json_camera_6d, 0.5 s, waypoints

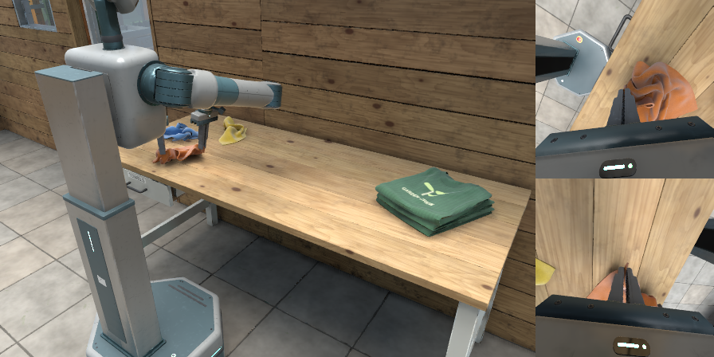R -297 -148 1917, -15 87 47, -57 31 -76, 6. L -470 -123 1892, 3 89 46, -8 -46 88, 3. Base. Camera 1648, -3 -88 -47
{"right": {"position": [-0.297, -0.148, 1.917], "rotation": [0.809, 0.379, -0.449, -0.568, 0.309, -0.763], "gripper": 0.006}, "left": {"position": [-0.470, -0.123, 1.892], "rotation": [-0.996, 0.066, -0.054, -0.079, -0.461, 0.884], "gripper": 0.003}, "base": [0.000, 0.000, 0.000]}

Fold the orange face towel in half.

{"right": {"position": [-0.256, -0.173, 1.872], "rotation": [0.876, 0.259, -0.406, -0.480, 0.390, -0.786], "gripper": 0.007}, "left": {"position": [-0.449, -0.174, 1.892], "rotation": [-0.997, -0.001, 0.073, 0.065, -0.464, 0.884], "gripper": 0.001}, "base": [0.000, 0.000, 0.000]}
